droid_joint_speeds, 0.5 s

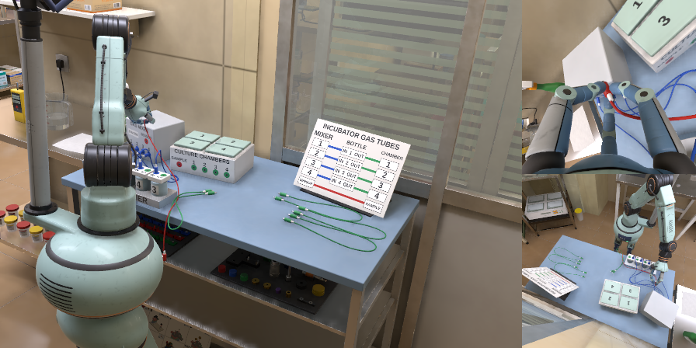R joints -41 27 108 83 -28 108, 543 333 208, 76 9 -65, -61 -27 -74, 7, tips 0 -14 145, 8 5 146, -10 6 146. Torso joints 314. Base. Camera -963 -969 897, 80 43 -42, 49 -87 5

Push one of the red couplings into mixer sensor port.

[-0.41, 0.63, -0.56, 0.18, -0.77, 0.64, 0.93, 0.000, 0.000, 0.000, 0.000, 0.000, 0.000, 0.000, 0.000, 0.000, 0.000, 0.000, 0.000, 0.000]
